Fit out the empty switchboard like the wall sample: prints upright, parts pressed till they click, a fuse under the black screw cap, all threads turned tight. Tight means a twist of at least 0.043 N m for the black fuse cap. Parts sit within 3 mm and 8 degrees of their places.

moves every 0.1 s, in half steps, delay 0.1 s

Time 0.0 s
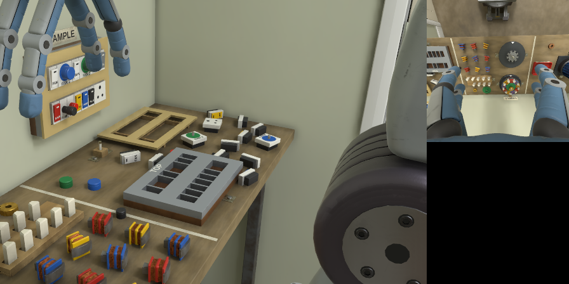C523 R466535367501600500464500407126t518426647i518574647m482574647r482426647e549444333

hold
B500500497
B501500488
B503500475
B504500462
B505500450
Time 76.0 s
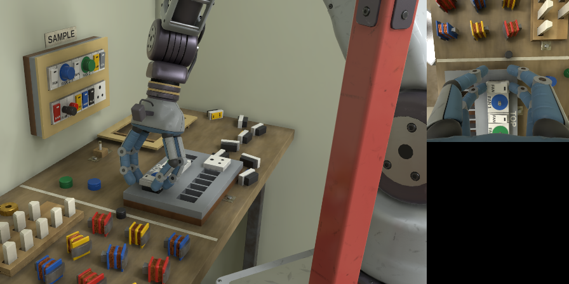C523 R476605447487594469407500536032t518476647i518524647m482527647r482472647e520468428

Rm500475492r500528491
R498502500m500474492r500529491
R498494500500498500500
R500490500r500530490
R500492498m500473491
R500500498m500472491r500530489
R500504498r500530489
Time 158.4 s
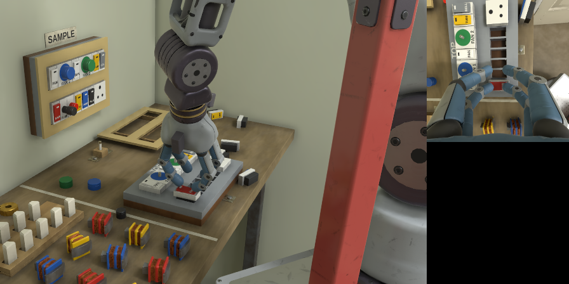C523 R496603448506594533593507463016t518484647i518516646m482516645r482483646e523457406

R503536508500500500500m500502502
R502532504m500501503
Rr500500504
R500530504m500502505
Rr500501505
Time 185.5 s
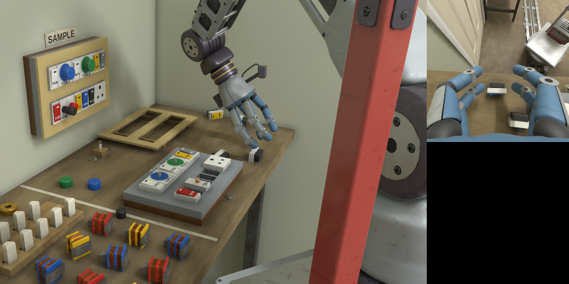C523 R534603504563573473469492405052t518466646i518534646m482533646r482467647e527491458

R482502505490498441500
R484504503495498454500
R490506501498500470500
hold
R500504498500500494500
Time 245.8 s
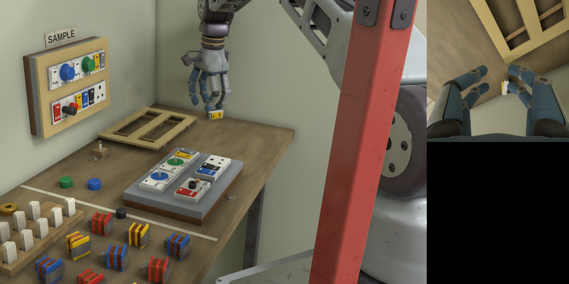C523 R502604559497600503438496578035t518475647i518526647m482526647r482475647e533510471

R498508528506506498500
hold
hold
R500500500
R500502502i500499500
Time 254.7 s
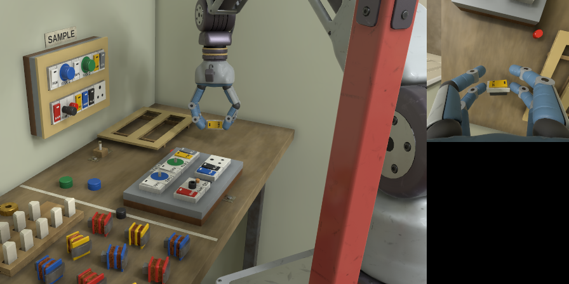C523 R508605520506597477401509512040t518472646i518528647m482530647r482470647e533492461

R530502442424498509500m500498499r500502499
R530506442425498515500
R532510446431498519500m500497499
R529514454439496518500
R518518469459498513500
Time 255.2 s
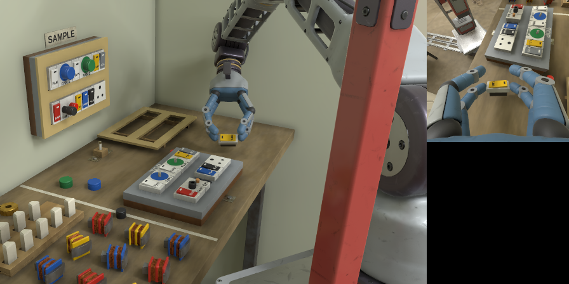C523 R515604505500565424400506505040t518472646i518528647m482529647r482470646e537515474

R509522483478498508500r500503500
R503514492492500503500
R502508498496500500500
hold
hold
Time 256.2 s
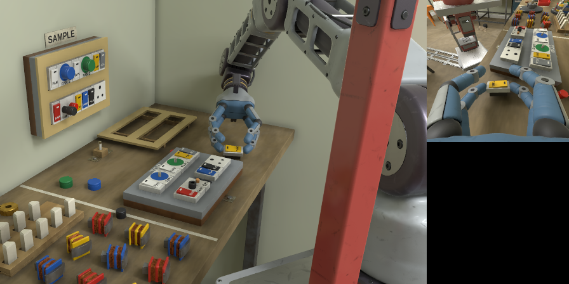C523 R518608500498548412400500503040t518472646i518528647m482529646r482471647e539526478

R500510506t500498500i500503500m500498500r500501500
R501506510t500494500i500506500m500503500r500497500
R501506510i500506500m500504500r500496500
Rm500504500r500495500
Rm500503500
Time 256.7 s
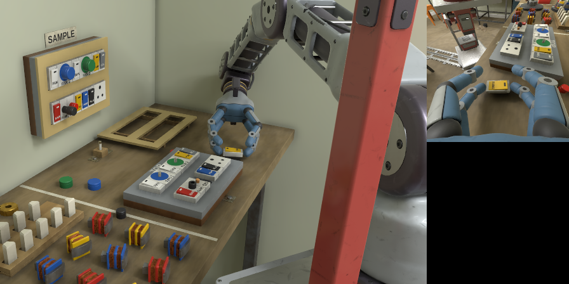C523 R518610502498548412400500503051t518466646i518533647m482532647r482468647e539530479

hold
R500500500504500500500
R500498494524500498500m500501500
R497496486548500499500
R497492484560498498500
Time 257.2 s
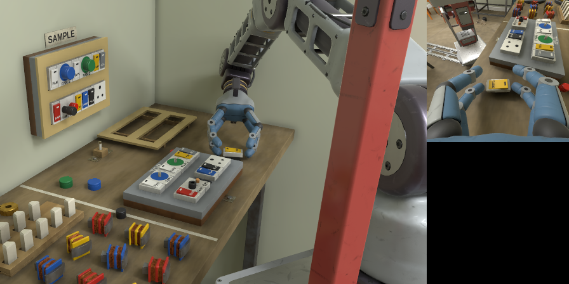C523 R518611501498557418400500503052t518466646i518534647m482534647r482466647e539526478

R499498486562498498500t500501500i500498500m500498500r500502500
R499500486562500498500t500505500i500495500m500495500r500505500
R501500488560500498500
R500500494538500497500t500505500i500495500m500495500r500505500
R500500498516500499500t500505500i500495500m500495500r500505500
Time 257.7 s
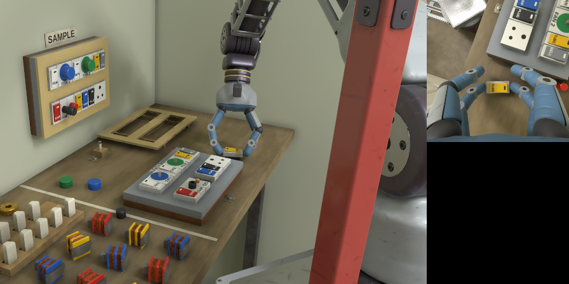C523 R518611498499591458400500502044t518470646i518530647m482530647r482470647e539491462

Rt500505500i500495500m500495500r500505500
R500496500t500503499i500494498m500493498r500507498
R500488500t500514495i500478492m500476492r500524492
R498474496500502500500t500524490i500464483m500461482r500540482
R490458479500506500500t500523490i500468483m500458480r500542480
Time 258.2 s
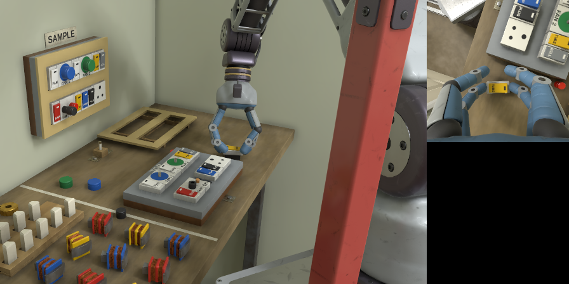C523 R518610499499592461400500502015t518483643i518514642m482528646r482472646e539487459

R481446455500510500500t500488505i500518507m500497500r500503500
R467446428500516502500m500496501r500503501
R459456407498522502500r500504500
R455464397498524502500m500494500r500506500
R452472395498524500500m500493499r500507499
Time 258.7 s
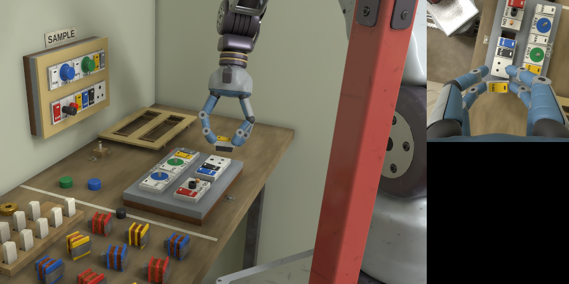C523 R511598482493592461401499516030t518477646i518523646m482529648r482471647e539474447

R452482395498526500500m500492498r500508498
R457494401496526498500m500491498r500509498
R467512424498520498500r500509498
R478528451498512500500m500490497r500510498
R490528477498506500500m500489497
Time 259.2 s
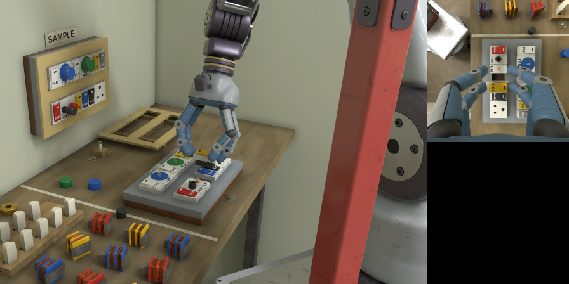C523 R500597458487592463406501535032t518476646i518524646m482528648r482472647e536463432

R497522492m500489497r500511497
Rm500488497r500512497
Rr500513497
Rm500487496
Rm500486496r500514496
R500502500r500515496
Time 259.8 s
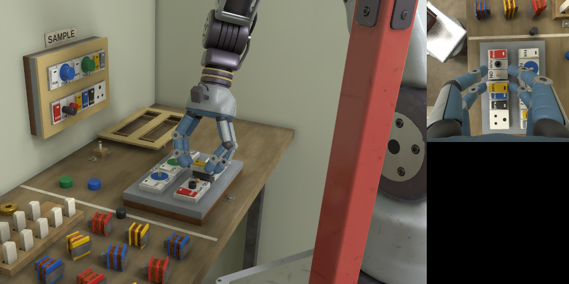C523 R500600456486592462407501537032t518476646i518524646m482528647r482472647e534465433

R500510500502498500500m500485496r500516496
R500518500504498500500
R498518500m500484496r500517495
R498512502
R500508500m500483495r500518495
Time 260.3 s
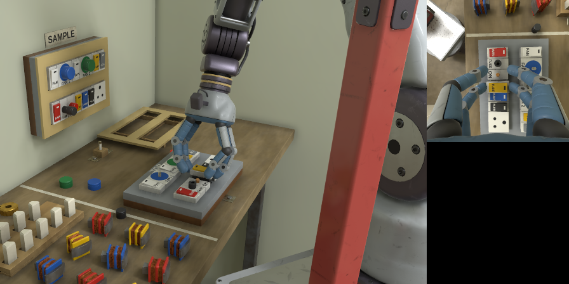C523 R499603457486592464407500536032t518476646i518524646m482528647r482472647e533466435

R500506500
R500506500m500482495r500519494
R500506500m500481495r500520494
hold
Rm500480494r500521494
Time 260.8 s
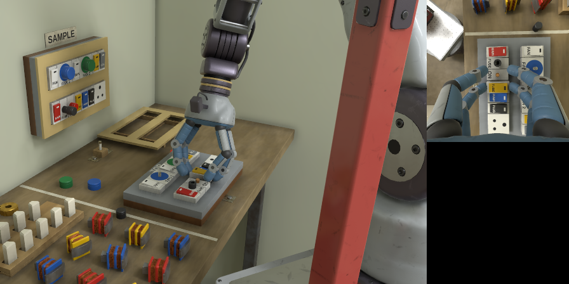C523 R499605457486592464407500536032t518476646i518524646m482528647r482472647e533467436

hold
Rm500479494r500522493
hold
R500506500m500478493r500523493
R500510498m500477493
R500512498r500524493
R500512498m500476492r500524492
Rr500525492
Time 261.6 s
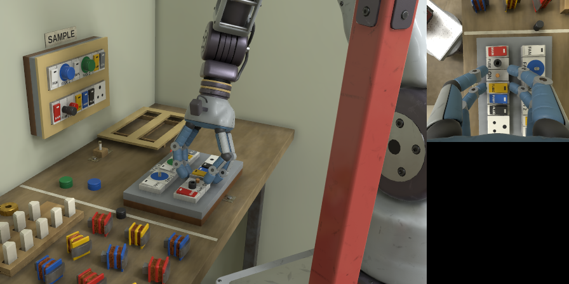C523 R499606456486592464407500536032t518476646i518524646m482528647r482472647e532468436

Rm500475492
R500502500r500526492
R500498500t500497500i500503500m500477493r500524492
Rt500493500i500506500m500481493r500520493
Rt500491500i500509500m500485494r500516494
Rt500490500i500511500m500489495r500511495
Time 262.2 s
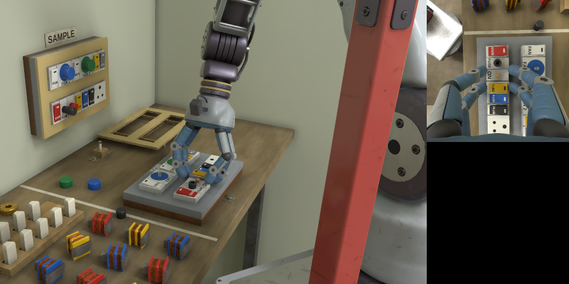C523 R499606456486592464407500536038t518473646i518527646m482528647r482472647e532468436

Rt500489500i500511500m500495497r500506496
Ri500508500m500497498r500503497
Rm500499499r500501499
Rm500501500r500499500
Rm500503500r500497500
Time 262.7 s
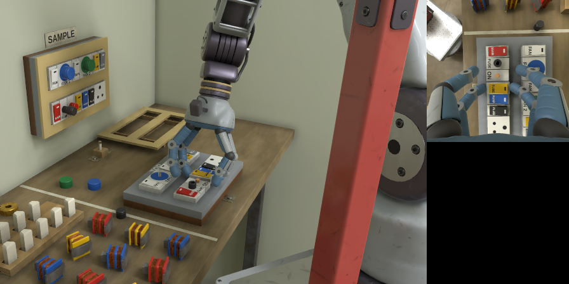C523 R499606456486592464407500536064t518459646i518540646m482529645r482471645e532468436

Rm500505501r500495501
Rm500508501r500492501
Rm500508501r500491501
Rm500507501r500493501
hold
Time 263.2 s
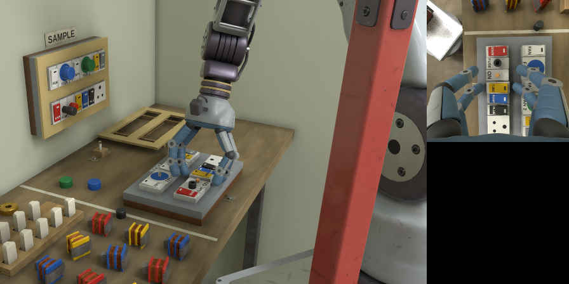C523 R499606457486592464407500536065t518459646i518540646m482537646r482463646e532468436

hold
hold
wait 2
R500494500502500502500t500504500i500496500m500497500r500504500
R502486500506500504500t500507500i500493500m500493500r500507500
R502480498508502503500t500510500i500490500m500490500r500510500
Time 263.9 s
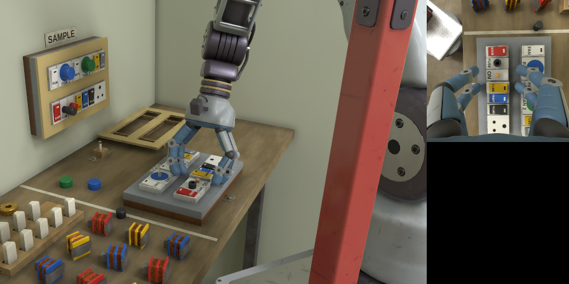C523 R499605457486592465407499536062t518461647i518539646m482540647r482461646e532467436

R500482498508502503500t500511500i500489500m500489500r500511500
R500482498508502503500t500511500i500488500m500488500r500512500
R502484498508500503500t500511500i500488500m500488500r500512500
R500488500t500511500i500489500m500488500r500511500
Rt500510497i500486496m500485496r500514496
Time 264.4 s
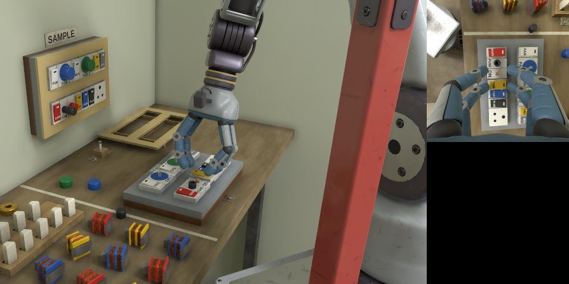C523 R500601456482594472407493537028t518478647i518522647m482523647r482478647e536462430

Rt500501500i500499500m500499500r500501500
Rt500500501i500500501m500500501r500500501
Rt500509497i500488496m500487495r500513496
Rt500523489i500468483m500467482r500532483
Rt500502499i500497499m500497499r500503499
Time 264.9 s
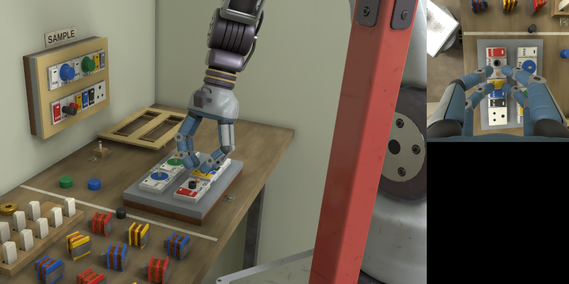C523 R499600456482594472407493536004t518489644i518509644m482509644r482491644e536462430

Rt500491504i500512505m500511505r500489504
Rt500491504m500512505
R500502500
R500508500m500503501r500497501
R500516498
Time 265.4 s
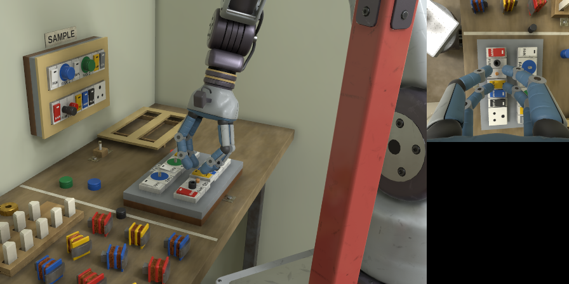C523 R499601456482594472407493536016t518484646i518516646m482516647r482484646e536462430

R500524498
R500528496
R498534494
R498534494
R498534496r500500502
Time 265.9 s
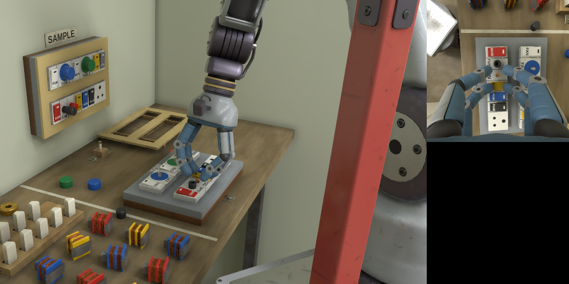C523 R499604456482595473407493536016t518483647i518516646m482516645r482483645e534464432

hold
R498532496m500500503
Rm500500504r500501504
R498530496
R500520498
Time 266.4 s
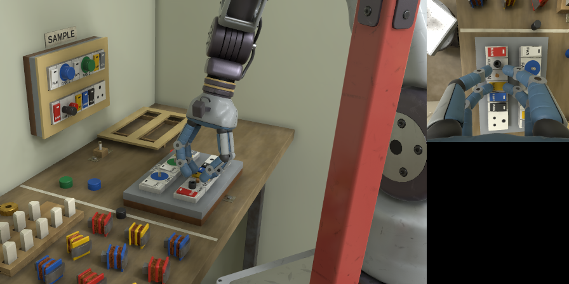C523 R499604456483595474407493536016t518483647i518516646m482516645r482483645e534463431

R500508500m500501504r500500504
R496488506492502503500m500501504
R487472517490506505500t500499500i500502500m500503503r500498502
R467470544485518509500m500502500r500498500
R443482572477526512500t500499500m500500498r500499498
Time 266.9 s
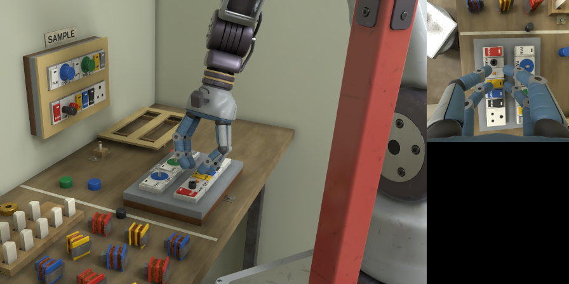C523 R498600458480594471408493539018t518483647i518517646m482518649r482483649e535463431

R428496591469532516500
R423502596467532518500m500500498
R423504600468532522500
R423506600468528524500
R423506600468526526500
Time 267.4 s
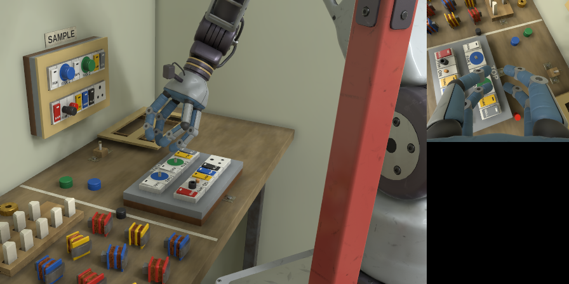C523 R478599481457579455424495564019t518482647i518518646m482518646r482482647e532478448

R423508600468522526500
R425508598470520528500
R428508591472516528500
R443508568478512524500
R461508541485506515500
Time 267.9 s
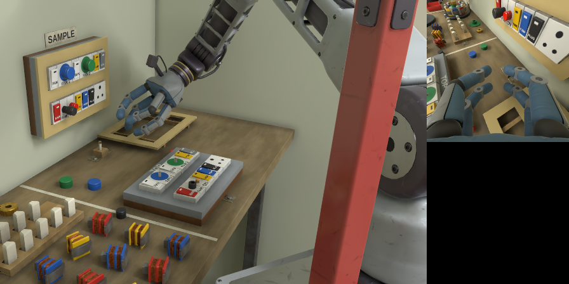C523 R458600505435553446436500577019t518482647i518518646m482518646r482482647e528507468

R481502517495504508500
hold
hold
R498502500
R496502498
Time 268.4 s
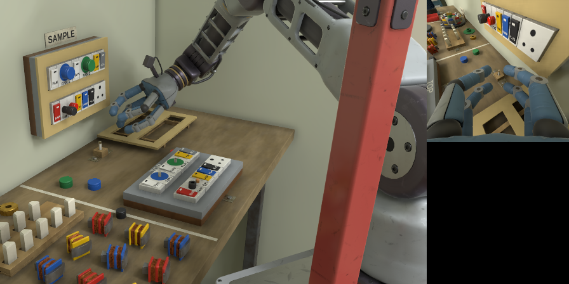C523 R454600508431547445438500578019t518482647i518518646m482518646r482482647e527517471

R483510489
R471518480
R464522474
R466522476
R470520478
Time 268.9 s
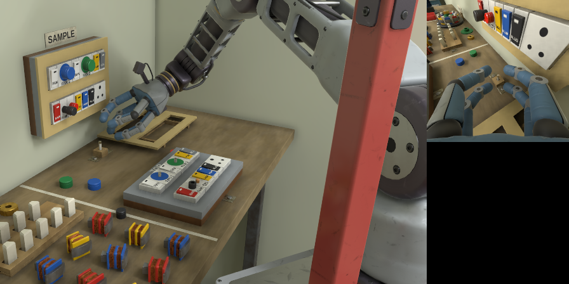C523 R448604504431547445438500578019t518482647i518518646m482518646r482482647e523518470

R475518482
R481512485
R487508491
R494504496
hold
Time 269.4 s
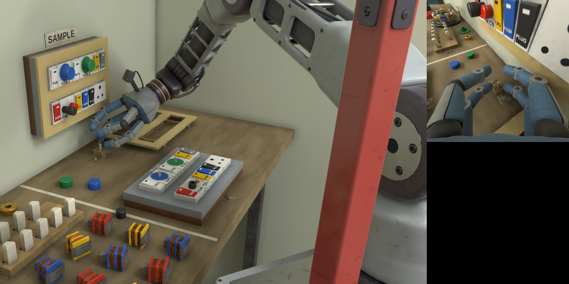C523 R443607501430547446438500579018t518482647i518517646m482518646r482482647e520519469

Ri500502501
hold
R496500498t500502500i500500501m500499500r500503499
R492500497t500505500i500496500m500496500r500506499
R487498493t500505500i500494500
R488498495t500505500i500494500m500496500r500505500
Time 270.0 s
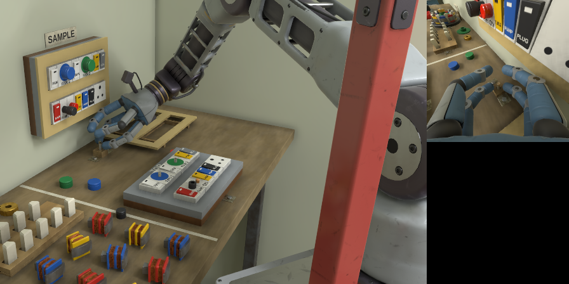C523 R443607500430547446438500579012t518485647i518514647m482516646r482486646e519519468

Rt500505500i500495500m500496500r500504500
R496498500t500505500i500495500m500496500r500504500
Rt500505500i500496500m500496500r500504500
Rt500505500m500495500r500504500
Rt500502500i500499500m500499500r500501500
